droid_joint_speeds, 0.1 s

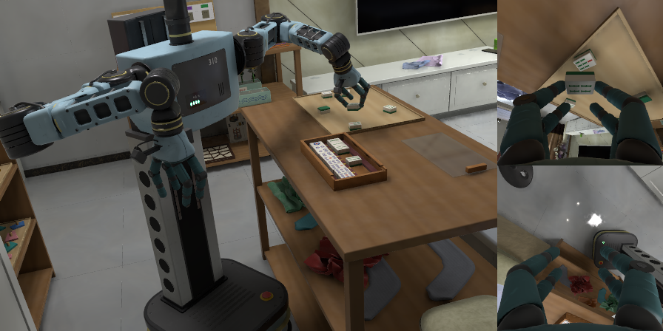R joints 93 83 -78 124 -82 102 41, 373 -329 189, 0 0 -100, -100 -1 0, 56, tips 19 -36 131, 19 36 131, -19 36 131, -19 -36 131. L joints 84 118 -91 136 63 -90 28, 271 519 110, 4 43 -90, -99 -13 -10, 37, tips 18 26 132, 19 -27 131, -19 -23 131, -19 23 130. Torso joints 605. Base. Camera 1112 -862 648, -64 64 -42, 74 67 -11

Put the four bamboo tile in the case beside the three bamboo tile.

[0.00, 0.00, 0.00, 0.00, 0.00, 0.00, 0.00, 0.50, 0.000, 0.000, 0.000, 0.000, 0.000, 0.000, 0.000, 0.000, 0.000, 0.000, 0.000, 0.000, -0.02, -1.24, 0.07, -0.22, 0.57, -0.70, 2.07, 0.81, 0.000, 0.000, 0.000, 0.000, -0.013, -0.002, 0.000, 0.000, 0.000, 0.000, 0.000, 0.000, 0.000, 0.000, 0.000, 0.00]
